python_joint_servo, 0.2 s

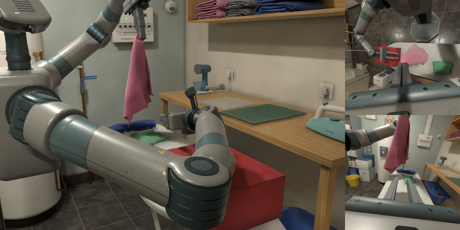R joints 70 63 -72 123 -33 35 -65, 489 -85 1091, 0 98 -18, 100 0 0, 30. L joints 118 32 -62 90 -49 105 -88, 476 93 1361, -6 -43 -90, -21 89 -41, 2. Torso joints 665. Base. Camera 37 -1008 1369, 44 86 -25, 89 -46 -2
right.servo_j([1.220, 1.098, -1.249, 2.149, -0.584, 0.614, -1.143])
right.gripper.move(0.030)
left.servo_j([2.052, 0.557, -1.076, 1.576, -0.861, 1.829, -1.544])
left.gripper.move(0.002)
torso.move(0.665)
base.move(0.000, 0.000, 0.000)

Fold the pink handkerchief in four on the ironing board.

left.servo_j([2.052, 0.557, -1.076, 1.576, -0.861, 1.830, -1.545])
left.gripper.move(0.000)
